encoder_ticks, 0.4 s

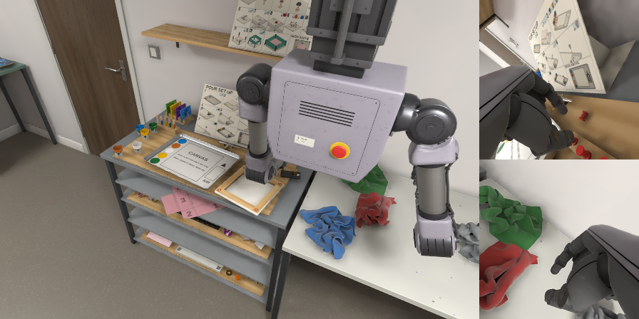R joints -14 22 131 16 -84 15, 380 -329 253, -8 0 -100, 100 0 -8, 11, tips 15 28 125, 22 65 126, 5 43 74, -11 40 66, -27 38 59. L joints 1 -2 69 -69 -57 87, 465 377 95, 10 39 -91, -54 -75 -38, 12, tips 16 -27 125, 22 -65 126, 5 -44 74, -11 -40 66, -27 -37 59. Torso joints 737. Base. Camera -722 -86 1019, 71 34 -61, 44 -90 2
1894,2300,3544,2225,1096,2213,11,15,28,125,22,65,126,5,43,74,-11,40,66,-27,38,59,2061,2024,2829,1264,1396,3036,12,16,-27,125,22,-65,126,5,-44,74,-11,-40,66,-27,-37,59,737,0,0,2048

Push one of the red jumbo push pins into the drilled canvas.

1895,2300,3544,2225,1095,2213,11,15,28,125,22,65,126,5,44,73,-11,40,65,-27,38,59,2111,2041,2808,1377,1309,3142,12,15,-27,125,22,-65,126,5,-44,74,-11,-40,66,-27,-37,59,737,0,0,2048
